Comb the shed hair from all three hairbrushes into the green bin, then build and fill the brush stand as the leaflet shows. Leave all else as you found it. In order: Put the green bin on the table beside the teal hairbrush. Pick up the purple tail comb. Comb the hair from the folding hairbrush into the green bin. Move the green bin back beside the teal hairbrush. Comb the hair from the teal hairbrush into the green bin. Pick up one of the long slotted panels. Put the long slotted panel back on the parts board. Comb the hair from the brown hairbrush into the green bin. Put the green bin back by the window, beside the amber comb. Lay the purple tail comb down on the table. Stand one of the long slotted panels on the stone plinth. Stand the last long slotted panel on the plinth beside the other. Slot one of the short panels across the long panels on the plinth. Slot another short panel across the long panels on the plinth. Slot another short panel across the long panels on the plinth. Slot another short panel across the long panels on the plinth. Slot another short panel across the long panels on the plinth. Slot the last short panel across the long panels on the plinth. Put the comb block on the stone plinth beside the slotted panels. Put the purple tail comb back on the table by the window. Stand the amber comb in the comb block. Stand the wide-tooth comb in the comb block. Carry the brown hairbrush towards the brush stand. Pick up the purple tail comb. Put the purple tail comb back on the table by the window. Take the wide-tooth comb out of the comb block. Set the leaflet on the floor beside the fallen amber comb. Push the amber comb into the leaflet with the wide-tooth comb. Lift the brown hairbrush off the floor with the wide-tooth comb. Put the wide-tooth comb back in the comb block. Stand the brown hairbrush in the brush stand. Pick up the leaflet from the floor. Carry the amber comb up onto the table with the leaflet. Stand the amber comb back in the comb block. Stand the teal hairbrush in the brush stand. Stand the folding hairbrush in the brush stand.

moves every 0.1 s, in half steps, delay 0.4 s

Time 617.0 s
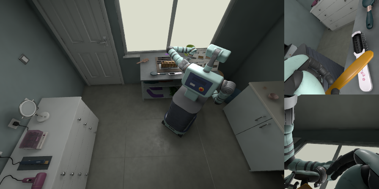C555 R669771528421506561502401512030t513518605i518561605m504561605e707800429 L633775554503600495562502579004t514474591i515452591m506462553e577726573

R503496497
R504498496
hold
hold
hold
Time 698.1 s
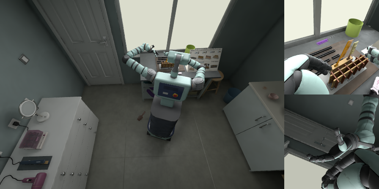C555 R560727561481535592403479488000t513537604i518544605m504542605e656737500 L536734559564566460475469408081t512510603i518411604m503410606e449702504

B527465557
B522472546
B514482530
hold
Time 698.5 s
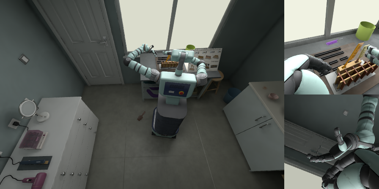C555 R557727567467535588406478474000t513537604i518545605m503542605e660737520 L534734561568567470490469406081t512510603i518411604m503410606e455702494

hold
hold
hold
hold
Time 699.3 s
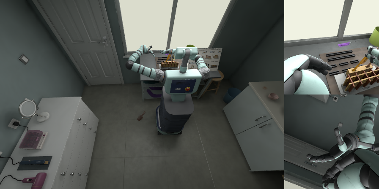C555 R550727570455535582411479460000t513537605i518545605m503542605e660737539 L528734561572566481503469405081t512510603i518411604m503410606e461702483

hold
hold
R504498500
hold
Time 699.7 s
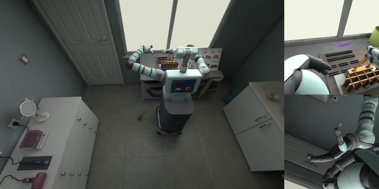C555 R551727571455535582411478460000t513537605i518545605m503542605e660737539 L529734562572566480503469405081t512510603i518411604m503410606e461702483

hold
hold
R514488499500502502500
R530478505500504504500t500500499i500501500m500502500
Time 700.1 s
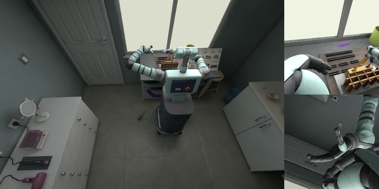C555 R551727571455535582411478460000t513537605i518545605m503542605e660737539 L529734562572566480503469405081t512510603i518411604m503410606e461702483

R550464510500508506500t500489501i500510501m500510501
R569452515502510506500t500480500i500516500m500522502
R583442519502512508500t500480500i499516500m500516500
R589436521502514510500m500511499
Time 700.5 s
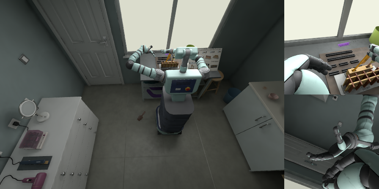C555 R553726571456534583411477461000t513537605i518545605m503542605e661737539 L529734562572566480503469405081t512510603i518411604m503410606e461702483

R591436523502516510500i500504500
R591436523500516510500
R591436523500516510500
R591434523502516510500
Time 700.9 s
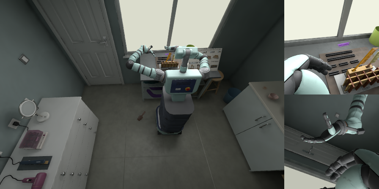C555 R566717575460532586409474467025t513522605i518559606m503559607e672733537 L529734562572566480503469405081t512510603i518411604m503410606e461702483

R591436523502514510500
R591436523502514510500
R591434523502516510500
R591434523502516512500
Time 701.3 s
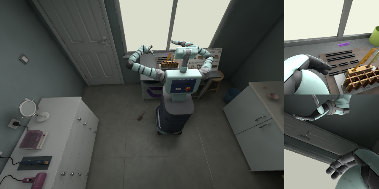C555 R588701581469528591408466479035t512516604i518563606m503563606e686727531 L529734562572566480503469405081t512510603i518411604m503410606e461702483

R591436523502516512500
R591436523502516510500e527480471
R591436523502514510500
R589438523502514510500
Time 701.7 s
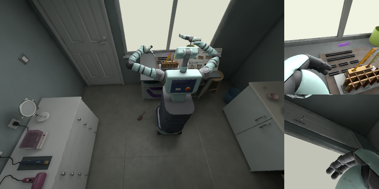C555 R609687586477525594409459489035t512515604i518563606m503563606e698720523 L529734562572566480503469405081t512510603i518411604m503410606e461702483

R583440521500512508500
R573448519500510506500
R553462514502508504500
R534474507502506502500
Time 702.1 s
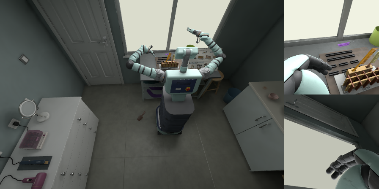C555 R629674592485522596412452498035t512515604i518563606m503563606e705714516 L529734562572566480503469405081t512510603i518411604m503410606e461702483

R516486501
hold
R502496498
hold
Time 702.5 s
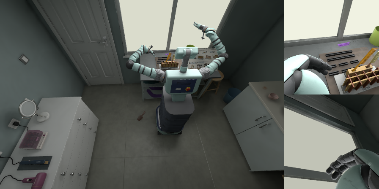C555 R643664596491521597414449503035t512515604i518563606m503563606e707710512 L529734562572566480503469405081t512510603i518411604m503410606e461702483

hold
L512498504502500506500t500496501i500506501m500503500
L524496511504502512500t500490501i500512501m500509500
R500498498 L543496522507504522500t500487501i500515501m500512500
L561496532509504530500i500512500m500511500
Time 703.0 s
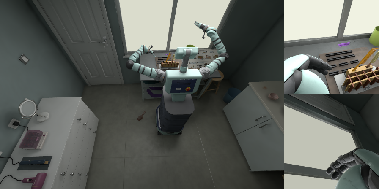C555 R644663597492521597414449504035t512515604i518563606m503563606e708709511 L529734562572566480503469405081t512510603i518411604m503410606e461702483

L578496539513504538500t500493499i500512500m500511500
L588494545518504543500t500495499i500512500m500512500
L594494546518504545500t500491500i500507500m500512500
L594496544518504545500t500490500i500505500m500511500
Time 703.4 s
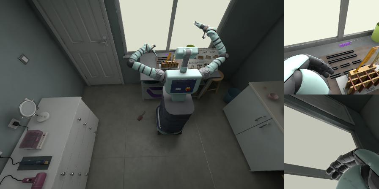C555 R644663596492521597414449504035t512515604i518563606m503563606e707709512 L536735566563575481505473404064t512499606i518425605m503420606e463703490

L594496544518504545500t500491500i500503500m500506500
L594496544518504545500t500501500i500503500m500501500
L592500543516506545500t501496499i500505499m500503499
L590502541516506543500t500496500i500501500m500501500
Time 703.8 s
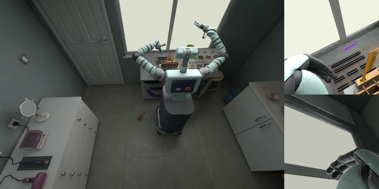C555 R644664597492521597414449504035t512515604i518563606m503563606e707709512 L554735576535593489508486401043t512491605i518437605m503434606e476701513

L581504533511506536500t500495499i500502499m500502499
L569506523509504526500t500491498i500504499m500503499
L546506510505504516500t500499500i500498500m500500501
L526504503500504508500m500499501
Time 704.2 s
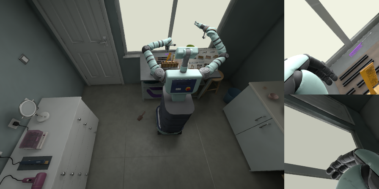C555 R644664597492521597414449504035t512515604i518563606m503563606e708709511 L573736587502600499506499400033t513485605i518441605m503439605e502692529

L510502500i500496501
L502500498
hold
hold
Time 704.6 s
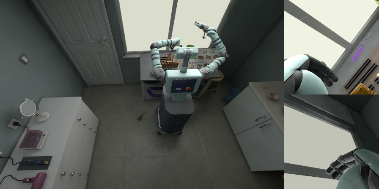C555 R645664597492521597414448504035t512515604i518563606m503563606e708709511 L586737592484599504503504400026t513480604i518442605m503440605e524689534

hold
hold
L496498498
L492498498
hold
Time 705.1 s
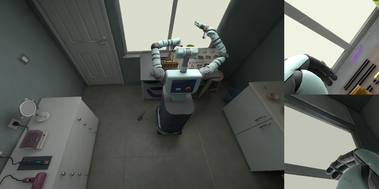C555 R644664597492521597414449504035t512515604i518563606m503563606e708709511 L587738592484599503502504400030t513482604i518439605m503439606e526689535

hold
hold
L498502498500500502500
L496510498
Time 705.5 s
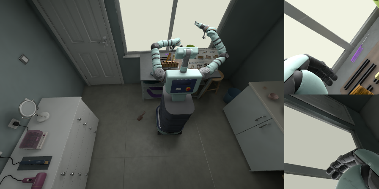C555 R644664597492521597414449504035t512515604i518563606m503563606e708709511 L586738592484599504502504400030t513482604i518439605m503439606e526689535

L494520498
L494528498500500502500
L492532498
L492532498
L492532498
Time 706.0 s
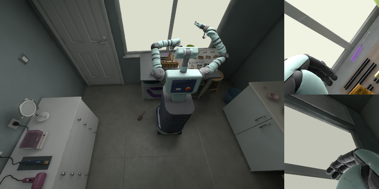C555 R644664597492521597414449504035t512515604i518563606m503563606e708709511 L586739592483598503502504400030t513482604i518439605m503439606e526690535

L492530498
L494524498
L494520498
L494514498
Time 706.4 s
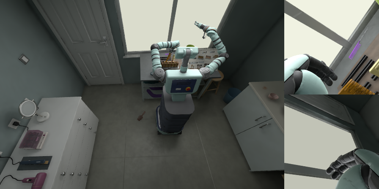C555 R644664597492521597414449504035t512515604i518563606m503563606e708709511 L585746592482598503502504400030t513482604i518439605m503439606e525693536

L496508498
L498504498
hold
hold
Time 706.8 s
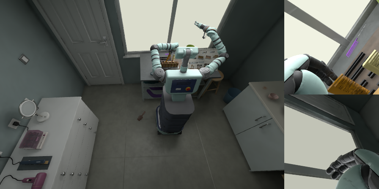C555 R644664597492521597414449504035t512515604i518563606m503563606e708709511 L584753593482598503502504400030t513482604i518439605m503439606e524696537

hold
Lt500494500i500505500m500506500
hold
Li500505500m500506500
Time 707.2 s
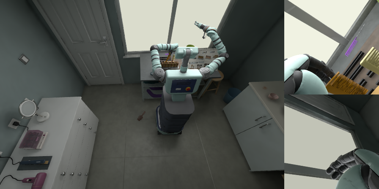C555 R644664597492521597414449504035t512515604i518563606m503563606e708709511 L584754593482598503502504400030t513482604i518439605m503439606e524697537

Lt500496500i500505500m500506500
Lt500496500i500505500m500506500
Lt500496500i500505500m500506500
Lt500496500i500505500m500506499
Lt500496500i500505500m500506499
